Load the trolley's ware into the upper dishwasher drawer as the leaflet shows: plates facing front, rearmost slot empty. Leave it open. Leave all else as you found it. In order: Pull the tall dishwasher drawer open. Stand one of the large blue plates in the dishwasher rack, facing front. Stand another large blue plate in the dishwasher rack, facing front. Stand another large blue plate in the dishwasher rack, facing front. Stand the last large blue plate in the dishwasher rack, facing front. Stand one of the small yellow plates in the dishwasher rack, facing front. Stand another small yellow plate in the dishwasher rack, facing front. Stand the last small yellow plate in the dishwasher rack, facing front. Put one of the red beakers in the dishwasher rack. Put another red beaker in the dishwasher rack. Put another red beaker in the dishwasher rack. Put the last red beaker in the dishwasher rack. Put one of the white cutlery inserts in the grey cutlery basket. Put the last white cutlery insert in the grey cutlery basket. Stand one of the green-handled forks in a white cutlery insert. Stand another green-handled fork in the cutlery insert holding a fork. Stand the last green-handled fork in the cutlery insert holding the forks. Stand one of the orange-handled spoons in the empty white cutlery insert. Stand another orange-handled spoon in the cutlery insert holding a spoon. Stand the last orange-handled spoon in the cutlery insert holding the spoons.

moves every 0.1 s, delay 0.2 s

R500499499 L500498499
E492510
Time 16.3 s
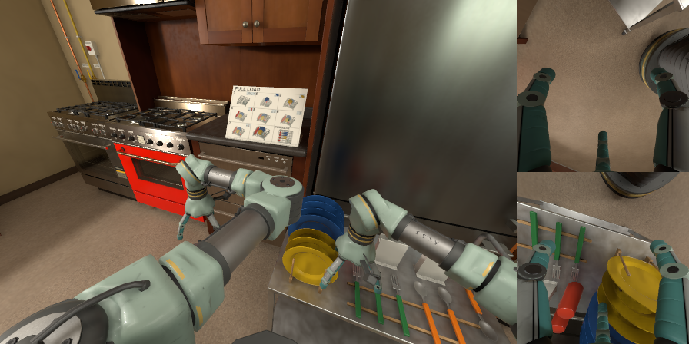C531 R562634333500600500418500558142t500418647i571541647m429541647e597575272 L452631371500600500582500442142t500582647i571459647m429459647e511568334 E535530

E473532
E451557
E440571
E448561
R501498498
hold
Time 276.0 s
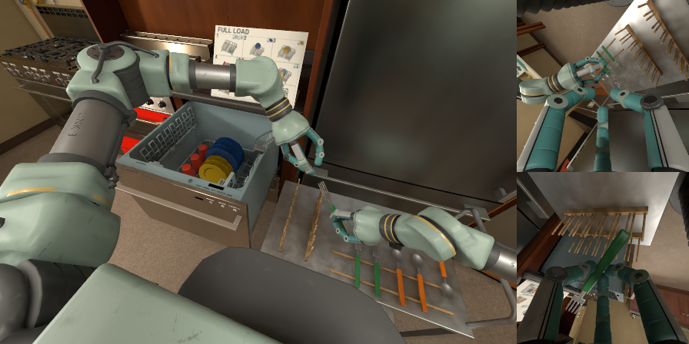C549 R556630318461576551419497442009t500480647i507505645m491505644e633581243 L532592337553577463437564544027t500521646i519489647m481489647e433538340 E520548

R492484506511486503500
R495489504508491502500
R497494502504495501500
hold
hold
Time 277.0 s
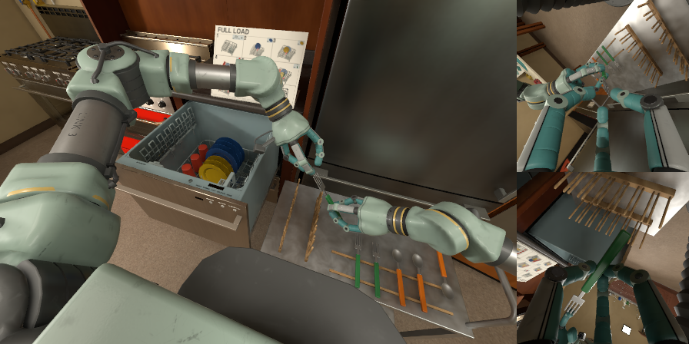C549 R552622321445564554435508424009t500480647i507505645m491505644e634579240 L532592337553577464437564544027t500521646i519489647m481489647e433538340 E520548

R499498499501500500500 L508512492
L507511493
L504507495
hold
R499499499
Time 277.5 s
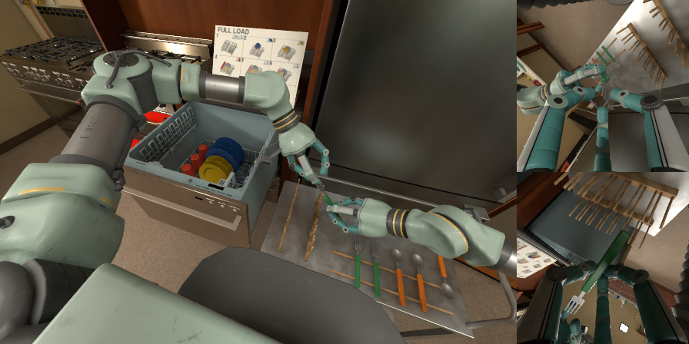C549 R551622321444562555437510423009t500480647i507505645m491505644e634579240 L537599333553577463437564544027t500521646i519489647m481489647e437541341 E520548

L499499499t500496500i496502500m504502500
Li495503500m504503500
Lt500496500i495503500m504503500
Lt500496500i495503500m505503500
Lt500496500i495503500m505503500
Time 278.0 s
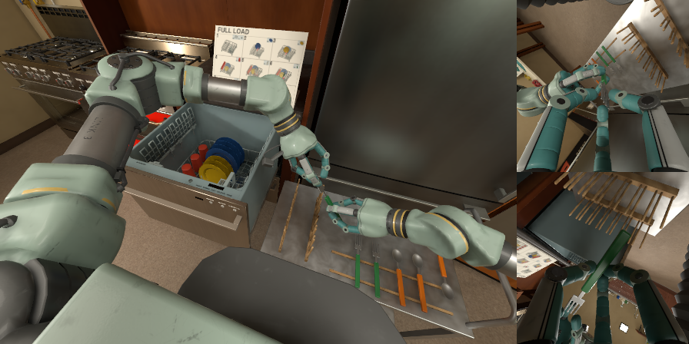C549 R551622321444562555437510423009t500480647i507505645m491505644e634579239 L537600333553577463437564544020t500518646i515491647m484491647e438542342 E520548

Lt500496501i495503500m505503500
Lt500496500i495503499m505503499
Lt500495500i495503500m505503500
Lt500494500i495503500m505503500
Lt500499500i499500500m504503500
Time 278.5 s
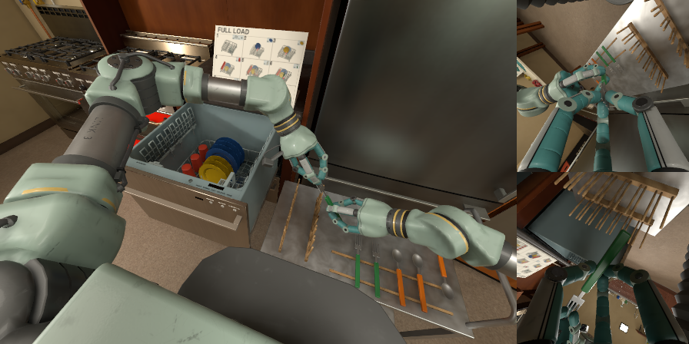C549 R552622321444562555437510423009t500480647i507505645m491505644e634579239 L537600333553577463437564544006t500512647i509495647m491495647e438542342 E520548

Lt500497498i496503497m504502498
Lt500493496i491506494m508505494
Lt500488494i486508491m512508491
Lt500488494i485509491m513508491
Li486509491m513508491
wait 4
L498498499
hold
hold
Rt500507497i499495499m500497500
Rt500499500i500500501m501500500
Rt500499500i501501500m499501500
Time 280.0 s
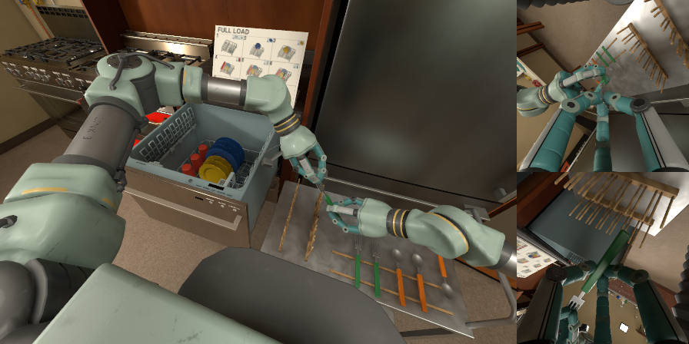C549 R551622321444562555437510423009t500480647i507505645m491505644e634579240 L537600333553577463437564544000t500510647i506496647m494496646e438542342 E520548

Rt500498500i503501500m497501500
hold
Ri502500500m498500500
R503495495499501500500t500495500i510505501m493504501 L493497503500501500500
R511489488498502500500i511505501m492505502 L483495510501502500500
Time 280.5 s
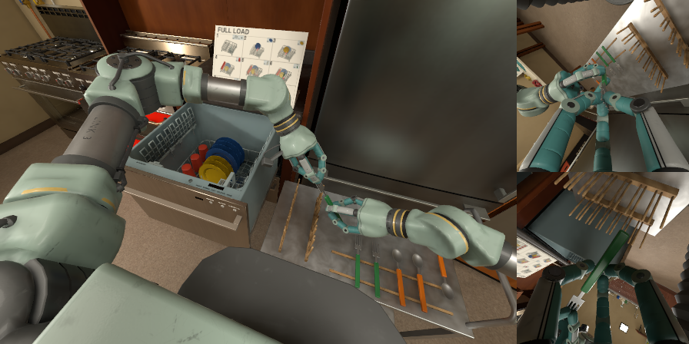C549 R551622321444562555437510423015t500477647i509507645m489506644e634579240 L537600333553577463437564544000t500510647i506497647m494496646e438542342 E520548

R517488483496506499500t500497500i510505501m492505502 L474492517503505501500
R519495483492511498500t500501500i506503501 L471489520506511502500e491495498
R516505486488515498500m497502501 L472488520509516503500e497490498
R516511490486518498500e500497502 L474488519511519503500
R515513491485518498500i501500500 L476489518511520504500
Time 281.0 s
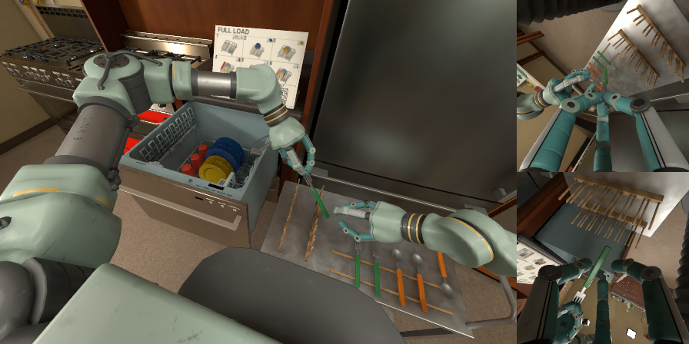C549 R558620316450567555430506429032t500474647i520512646m480511646e637576234 L529597339548579463441561553000t500510647i506497647m494496646e433541341 E520548

R515513491485518497500i501500500 L477488517511520504500
R514513490485518497500 L478489516511520504500
R515512490486518497500 L477489516512520504500
R515512491486518497500 L477489516512520504500
R515513491485518497500 L477489516512520504500
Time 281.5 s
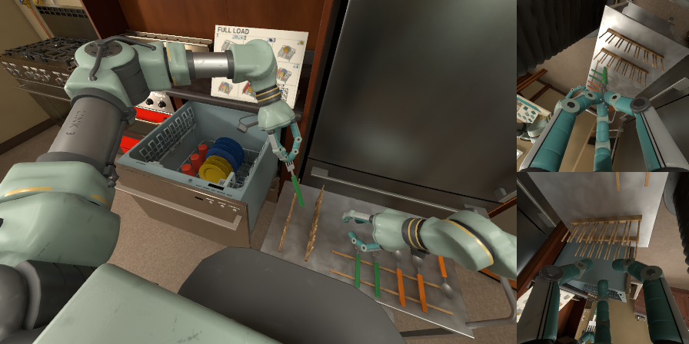C549 R565627312467580550413494451033t500475647i521513647m479512647e637575235 L518593348533588465458547578000t500510647i506497647m494496646e434536340 E520548

R514513491485518497500 L477489516512520503500
R515513491485518497500 L477489516512520503500
R515512491486518497500 L476489516511520504500
R515513491486518498500 L475489517511520504500
R515513491486518498500e496497513 L471490518511520504500
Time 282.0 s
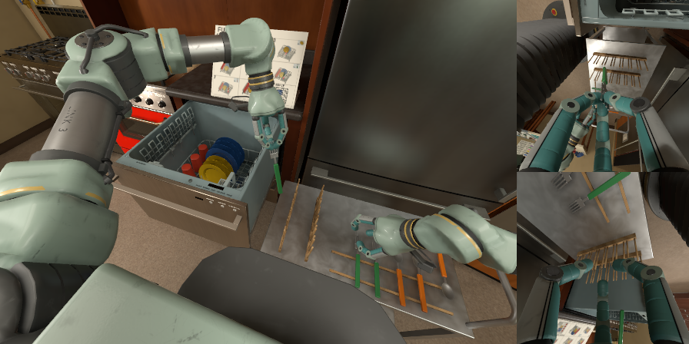C549 R573633307483591537403490479033t500475647i521513647m479512647e636575239 L507589356518595474483529594000t500510647i506497647m494496646e433533339 E520548

R516514492485518497500e496498514 L466491521512520504500
R515517492485518497500e495501514 L458494524511519504500
R514522492485518497500 L450497528510516503500
R513532492486517498500 L444500530508514502500e472507494
R511543494488516498500 L442502531507512502500
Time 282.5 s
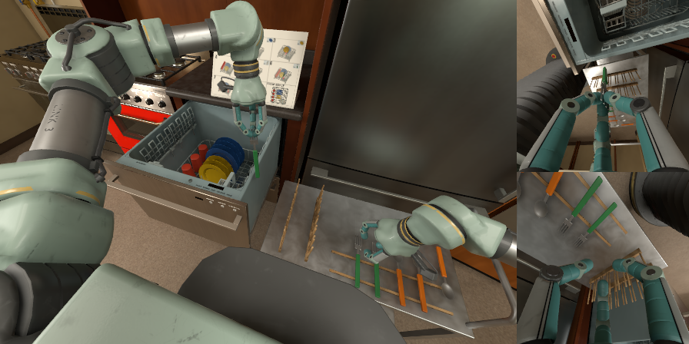C549 R580641303494598519401492509033t500475647i521513647m479512647e634575243 L492585366506599487512512599000t500510647i506497647m494496646e429531338 E520548

R507554495490513498500 L442505531506511502500
R504560497492510498500 L444509530506510502500
R501558499495507498500 L449520527505508502500
R500549499497505499500 L456534522505507502500
R500533499498503499500 L467548516503505501500
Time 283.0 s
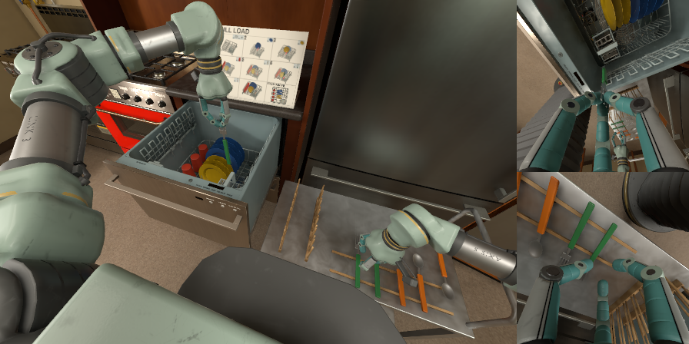C549 R585662301499600502405499531033t500475647i521513647m479512647e630584247 L467588380502600496529503596000t500510647i506497647m494496646e415535335 E520548

R501516499 L478557509502503501500
L487562504
L493564502e500534500
L496560501e502530500
Re500497503 L497554500
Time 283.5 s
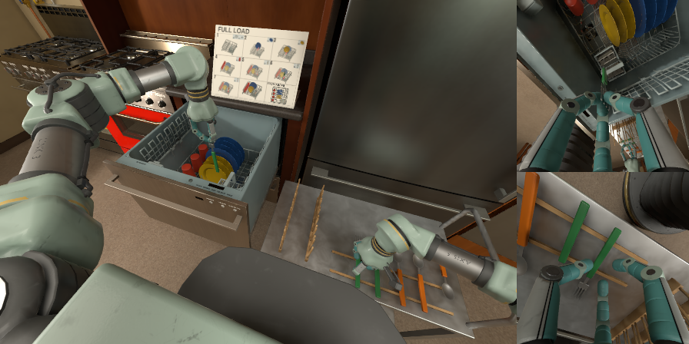C549 R585674301501600499406501534033t500475647i521513647m479512647e626592248 L455611386500600499535501594000t500510647i506497647m494496646e409550333 E520548

L498546499
L499537499
L500526499
L501514498
L500504499
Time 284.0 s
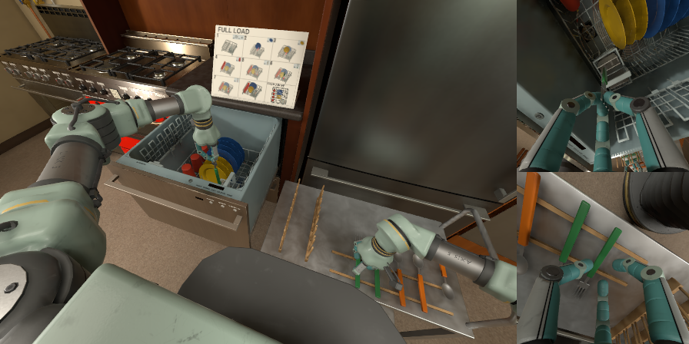C549 R585674301501600500406501534033t500475647i521513647m479512647e626592249 L454634387500600499535501594000t500510647i506497647m494496646e409562333 E520548

hold
hold
hold
hold
hold
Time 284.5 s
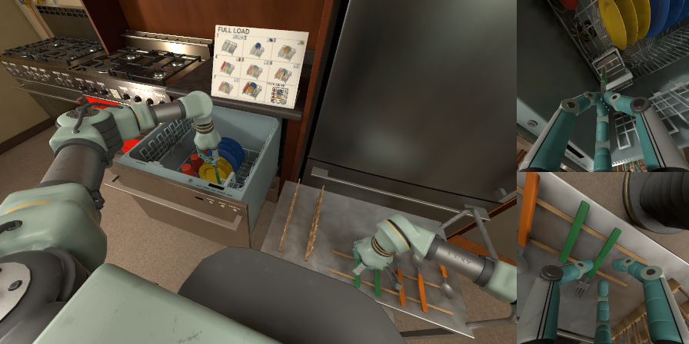C549 R585674301501600500406501534033t500475647i521513647m479512647e626592249 L454637387500600500535500594000t500510647i506497647m494496646e410564333 E520548

L501498498
hold
hold
hold
R500509499 L500501494
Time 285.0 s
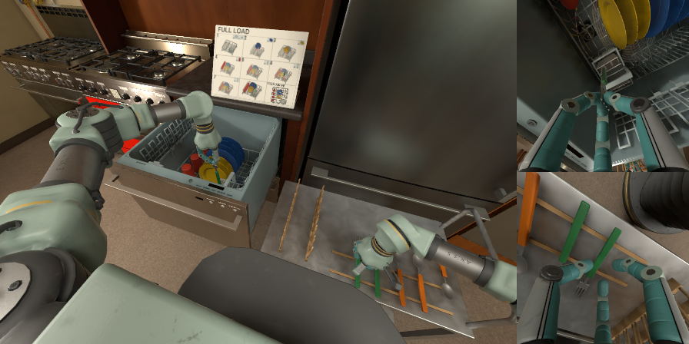C549 R585674301501600500406501534033t500475647i521513647m479512647e626592249 L454637387500600500535500594000t500510647i506497647m494496646e410564333 E520548

R500518499 L499505490
R500523499 L499514489
R500519499 L499520492
R500516499 L500527496500501500500
R500512499t500505500i497498500m504498500 L499530498501504499500
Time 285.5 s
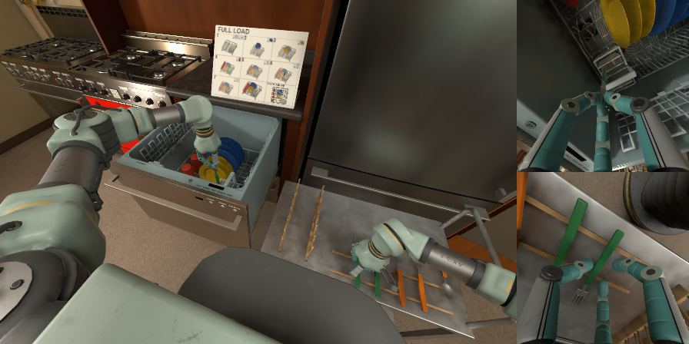C549 R585680301501600499406501534033t500475647i521513647m479512647e624595249 L453640384500600500535500594000t500510647i506497647m494496646e408565332 E520548

R500508499t500506500i496497500 L497534497502511498500
Rt500506500m504497500 L495535496502517496500
Rt500506500i496497500m504497500 L494536496502518496500
Rt500506500i496498500m504497500 L496536497502516497500
Rt500501499i495498500m505497500 L499534498502511499500
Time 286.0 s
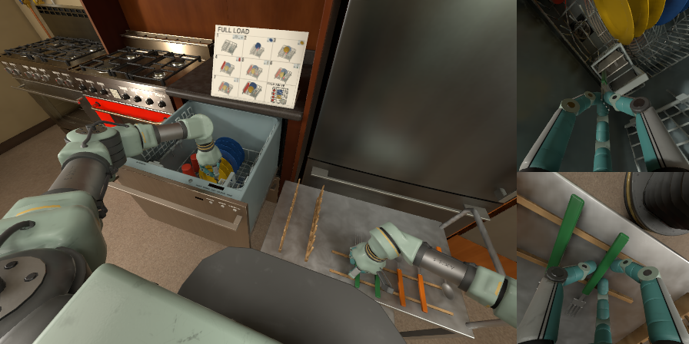C549 R585685301501600499406501534024t500481647i518510647m483510647e623598248 L452655383503600501548498588000t500510647i506497647m494496646e409573331 E520548

Rt500500499i495497500m500500499 L501530499501507500500t500491496i489506494m510506494
Ri495496499 L501519500501503500500t500497499i496502498m503502498
Ri495496499 Lt500501500i501500500m499500500
Rt500502499i498498499m501499500 Lt500502500i502499500m498499500
Rt500507497i494496496m506496497 Lt500503499i503499499m497499499
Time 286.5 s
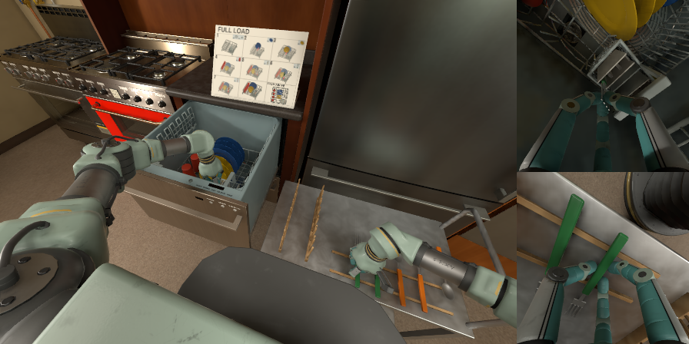C549 R585685301501600499406501534019t500481647i513508647m484509646e623598248 L452669383505600502559496581001t500511647i506496647m493496647e411582329 E520548

Rt500511496i490493494m512493495 Lt500503499i503498499m497498499
Rt500513494i487491492m513492493 Li503499500
Ri489491493m509493495 Lt500501500i504498500m497498500
R500497500i490491493m507493495 L500496499t500499500m498499501
R500489500501499501500i493491495m506494496 L500484499t500499500i502499500
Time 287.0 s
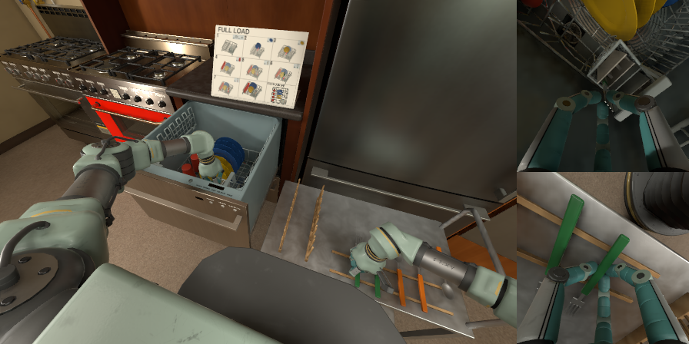C549 R585685301501600500406501534010t500482647i507508645m492507644e623598249 L452669383505600502559495581009t500515646i510494646m490494646e411582329 E520548

R499478500502497501500 L500470499t500504500i505497500m495497500
R497463501505494501500 L501454498t500507500i506496500m494496500
R493452502508490501500 L503445497m494497500
R491444504511486502500 L504438497e491467504
R489442504512484502500i494490495m505493497 L506435496499499500500
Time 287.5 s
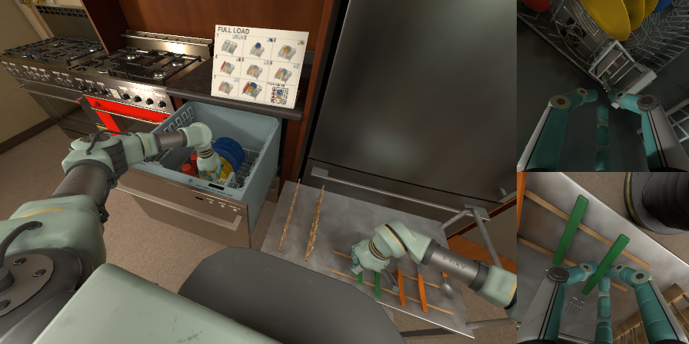C549 R584676301499600503405499530009t500483647i506508645m492507644e625595247 L452658383505600502559495581021t500519647i516491646m484491646e408578329 E520548

R488446505513483503500 L510435494497496500500
R486453506513483503500 L517438490495492499500
R485462507514483503500e508484495 L524445486493488499500
R484467508514483502500 L531452482491484499500
R484472509514483502500 L533462480489481499500
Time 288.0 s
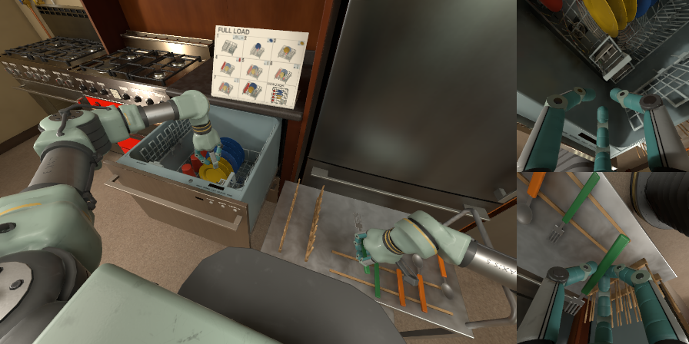C549 R579653305493597522400492504009t500482647i507507645m492507644e632584243 L457631381506600500554497584026t500521646i518489646m482490646e404563330 E520548

R483475509514483503500 L535469480489480499500
R483478509514482503500i494490495m504492496 L534475480489480498500
R482480509514482503500 L534478479489480498500
R482480509514482503500 L533479479488480498500e520483508
R482480509514483503500 L534479479488480499500e521484508
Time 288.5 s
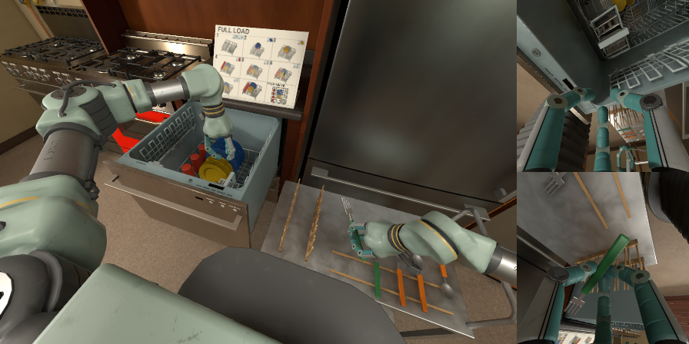C549 R571641310481590539403490476009t500482647i507507645m492507644e634580241 L471615372510599486528511596026t500521646i518489646m482490646e411553334 E520548

R483480509514483502500 L534478480489480499500e520484507
R483480510514483502500i495490495 L534478479489480499500
R483481510514482502500 L533478479489480498500
R482481510514482503500 L533478479489479498500
R482481510514482503500 L533478479489480498500
